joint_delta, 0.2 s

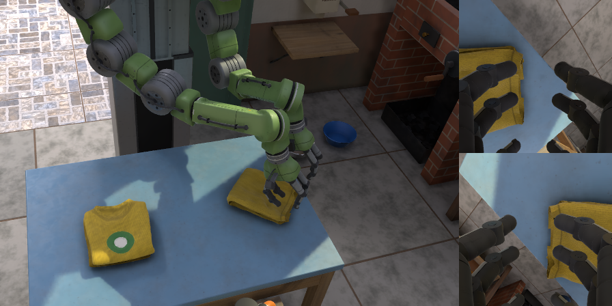R joints -42 20 35 45 154 96 -32, 526 224 105, 22 27 -94, -67 -66 -35, 36, tips 19 -26 147, 18 26 146, -18 26 146, -18 -26 147. L joints 11 -27 44 99 32 -121 -108, 440 310 105, 27 22 -94, 67 66 34, 36, tips 19 26 146, 18 -26 146, -18 -26 146, -18 26 146. Torso joints 737. Base. Camera 1256 -332 1096, -65 32 -68, 37 93 8

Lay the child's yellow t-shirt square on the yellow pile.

R502423566558471566471501t500500500i500500500m500501500r500500500 L469450531539514459549501t500500500i500500500m500499500r500501500 B500500500
